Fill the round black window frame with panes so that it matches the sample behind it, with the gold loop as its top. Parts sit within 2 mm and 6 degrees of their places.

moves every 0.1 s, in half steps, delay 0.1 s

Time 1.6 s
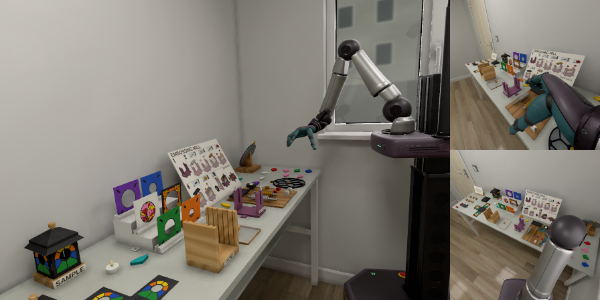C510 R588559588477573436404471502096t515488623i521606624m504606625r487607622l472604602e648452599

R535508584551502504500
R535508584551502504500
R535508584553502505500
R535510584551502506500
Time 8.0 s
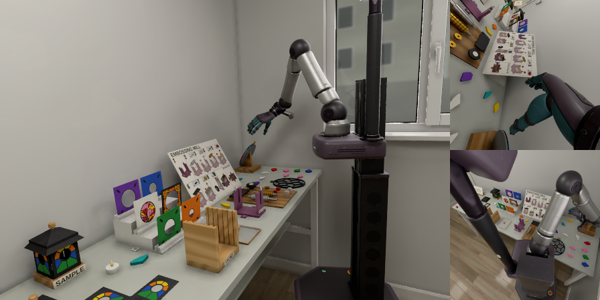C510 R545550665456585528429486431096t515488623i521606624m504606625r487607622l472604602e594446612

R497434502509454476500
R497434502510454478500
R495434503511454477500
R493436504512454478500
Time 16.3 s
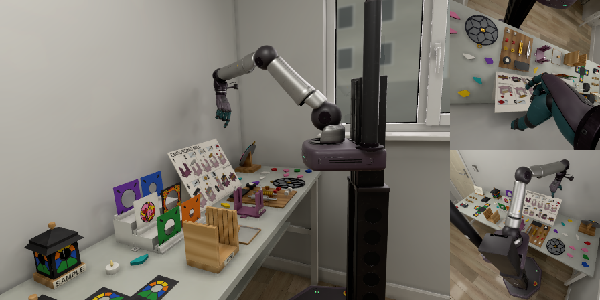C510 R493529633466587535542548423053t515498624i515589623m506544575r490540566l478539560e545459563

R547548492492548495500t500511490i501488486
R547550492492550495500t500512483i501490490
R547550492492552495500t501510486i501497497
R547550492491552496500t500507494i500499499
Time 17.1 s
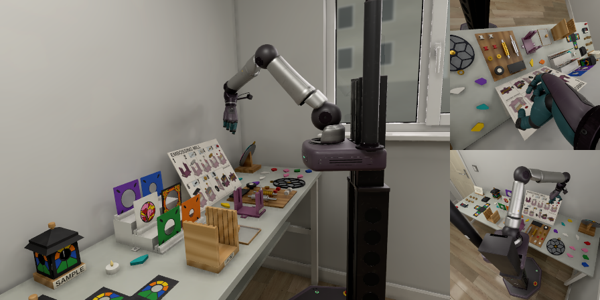C510 R508545631491591539499539408024t516518608i517571607m506544573r490540566l479539559e545458561

R548552501498552508500t500502499
R547552504500552512500t501506499i501495499m500500499r500500499l500500499
R545552505499552514500t501502500i500501500m500499500r500499500l500500501
R545554508500550516500r500500501
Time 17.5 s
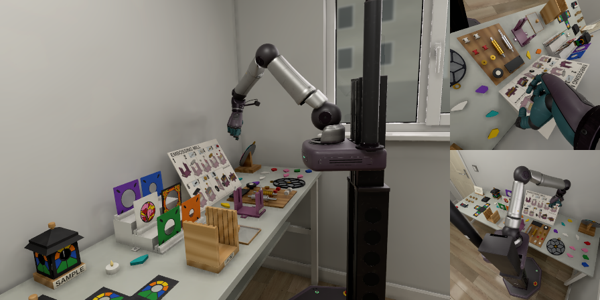C510 R514553632498592540472538412020t516522606i517570607m506544574r490540565l479539559e546458561

R544554511502550518500m500500501r500500501l500500501
R543554513503550520500e519492516
R543554516504550521500
R541554517501550521500
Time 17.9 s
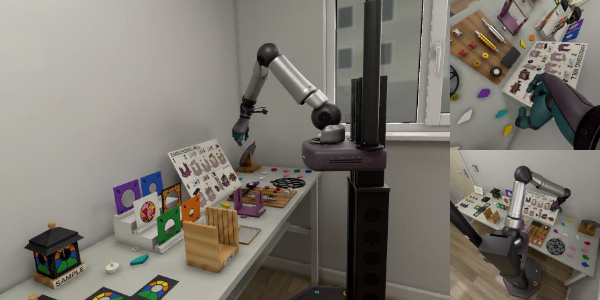C510 R521561633500591541446534423022t517521606i517573607m506543574r490540566l479539560e548457563

R540554520499550522500
R539556521498548520500
R536556525496548521500
R536554527496548521500
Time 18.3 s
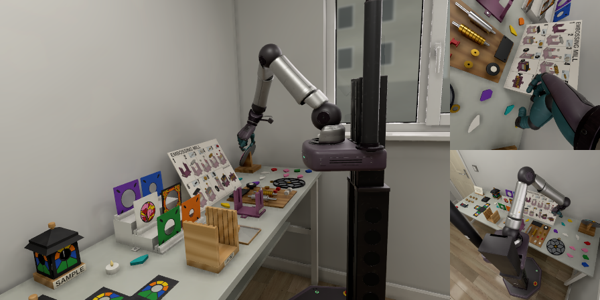C510 R527570636500592540425527440022t517521606i517573607m506544574r490540566l479539560e550457568

R535554530494548520500
R534552533490548518500
R534552536486548516500
R530552538485548514500
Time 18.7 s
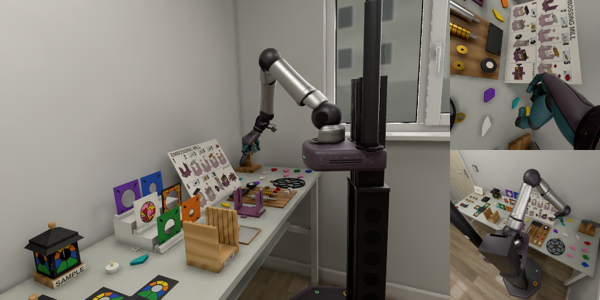C510 R531578641501593536410516460022t517521606i517573607m506544574r490540566l479539560e551460575

R527552540483548515500
R525552541482546513500
R526550543482548513500
R524550544484548512500
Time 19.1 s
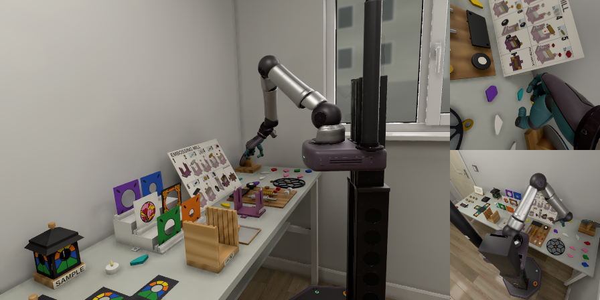C510 R535587647502596527402507483022t517521606i517573607m506544574r490540566l479539560e551466584

R523550545483550510500
R522550543483550510500
R520552544483550510500
R521554541485550509500
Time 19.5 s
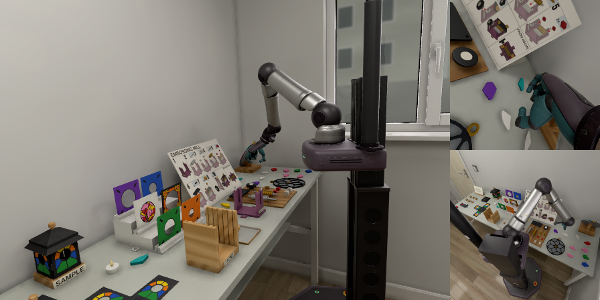C510 R539595654503598517400501509022t517521606i517573607m506544574r490540566l479539560e552473592

R519556538485550509500
R519556535485550507500
R516558530485550507500
R514562527487550506500
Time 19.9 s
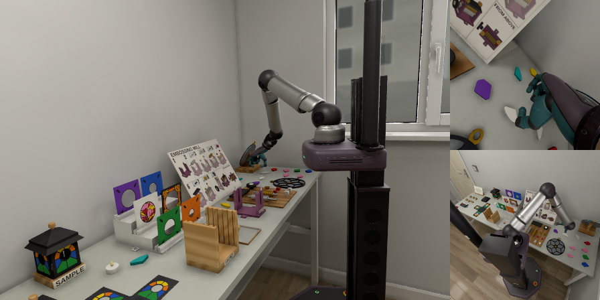C510 R541603659502600508406499535022t517521606i517573607m506544574r490540566l479539560e552481599

R510562520489548505500
R509560515490542504500
R504544507492530502500
R504526502
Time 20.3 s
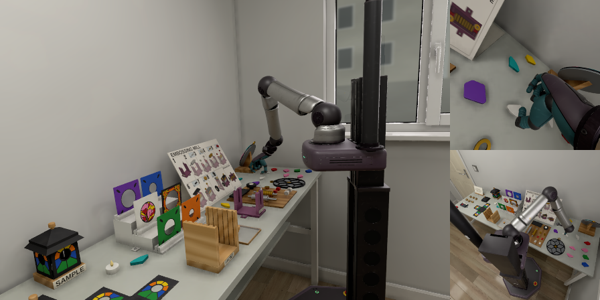C510 R543613663500600501417500556022t517521606i517573607m506544574r490540566l479539560e552487603

hold
hold
hold
hold
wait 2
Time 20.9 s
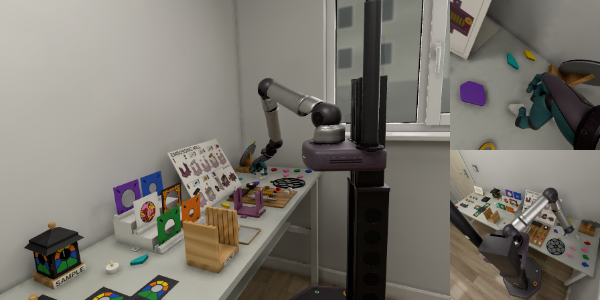C510 R543615663500600499420500561022t517521606i517573607m506544574r490540566l479539560e552490604

R499496498
hold
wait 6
R504498495t499497500i499503500
R505500492
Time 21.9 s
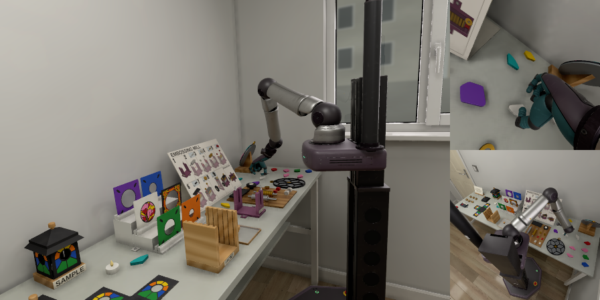C510 R542615663500600499420500561022t517521607i517573607m506544574r490540566l479539560e552490604

R507500489
R508502486
R508502483503500501500
R508502483
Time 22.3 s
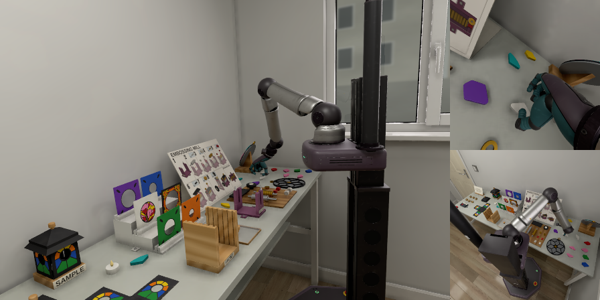C510 R543616662500600500420500561026t516518607i516576607m506544574r490540566l479539560e552490604

R508502483
R508500486
R505496490
hold
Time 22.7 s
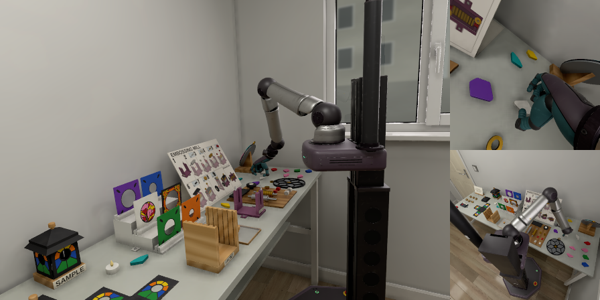C510 R544616659500600501420500561026t516518607i516576607m506544574r490540566l479539560e552489603

R504500495
R502506496
R502508496
R501506497
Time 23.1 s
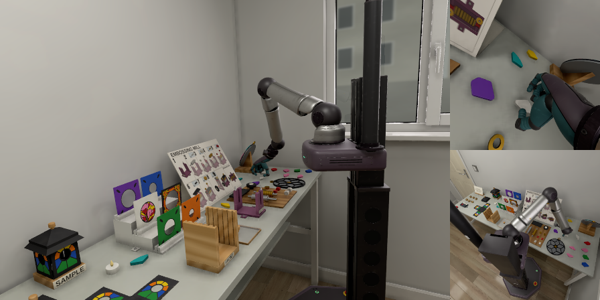C510 R544616659500600501420500561026t516518607i516576607m506544574r490540566l479539560e552489603

R502504499
R502504499
R502504499
hold
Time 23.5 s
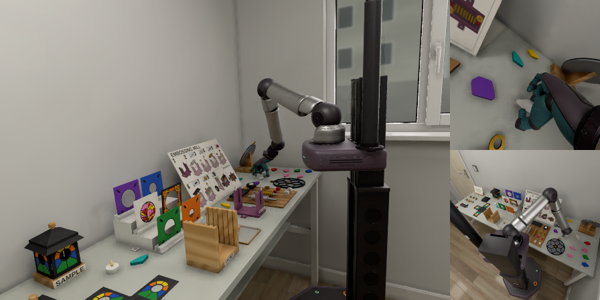C510 R544617659500600501420500561026t516518607i516576607m506544574r490540566l479539560e551490604

R501502497
R502502499
R502504499
R502504499
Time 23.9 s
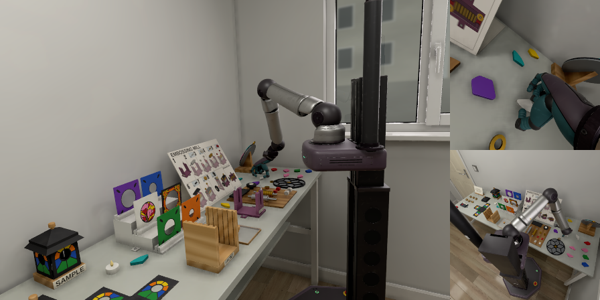C510 R544618659500600501420500560026t516518607i516576607m506544574r490540566l479539560e551491604

hold
R501502497
R501502497
R501504497
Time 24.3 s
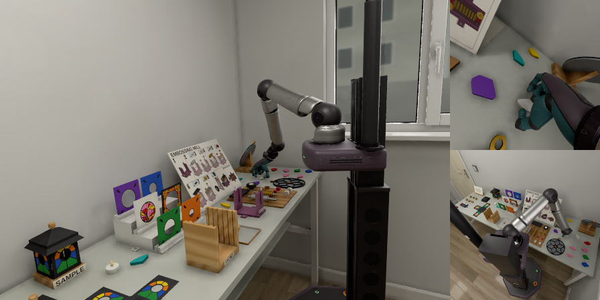C510 R544619659500600501420500561026t516518607i516576607m506544574r490540566l479539560e551491604

R502504499
R503504498
R503504498
hold
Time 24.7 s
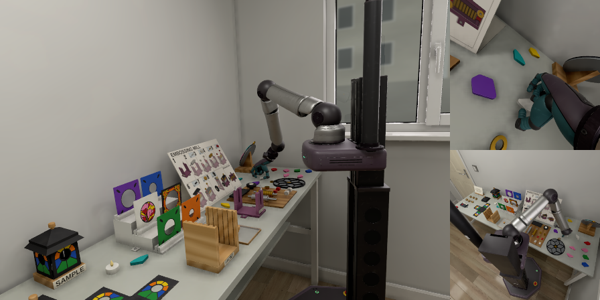C510 R544620659500600501420500561026t516518607i516576607m506544574r490540566l479539560e551492604

R501504497
hold
R502504499
R502502499
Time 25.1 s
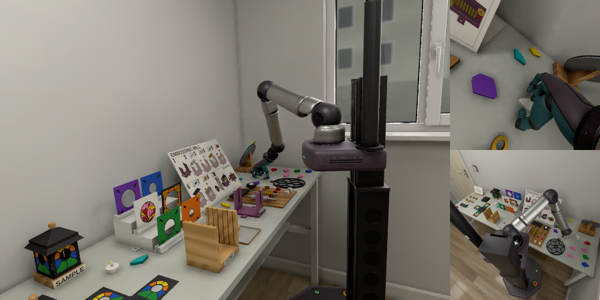C510 R544620659500600501420500561026t516518607i516576607m506544574r490540566l479539560e551493605

R502502499
R502502499
R502504499
hold
